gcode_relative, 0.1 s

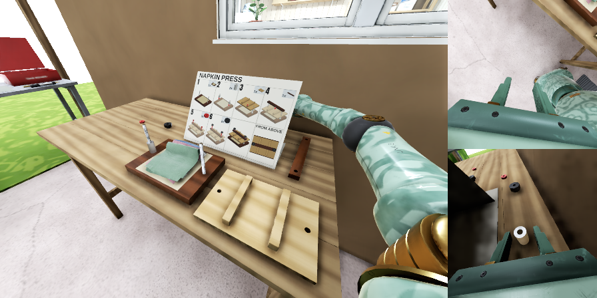R 710 -578 35, 75 33 -57, 39 -92 -1, 45. L 449 190 210, 17 0 -99, -63 -77 -11, 45. Base. Head -34 36. Camera 236 -50 367, 67 -46 -58, -57 -82 0

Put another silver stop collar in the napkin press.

T1 G91 G1 X0.9 Y0.9 Z-0.8 A-0.2 B0.2 C0.0 S42.4
